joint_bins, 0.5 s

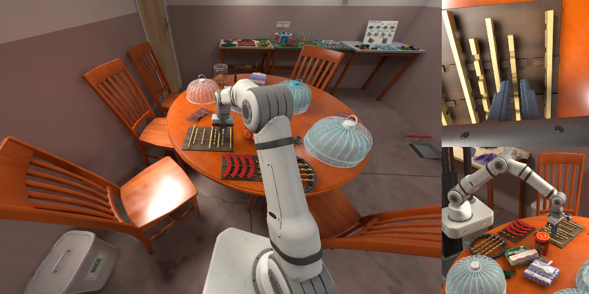R joints -31 41 78 0 61 18, 603 325 37, 0 0 -100, 21 -98 0, 13. Torso joints 325. Camera 1 171 597, 66 18 -73, 26 -96 0

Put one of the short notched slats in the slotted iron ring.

128 130 129 128 126 128 0 128
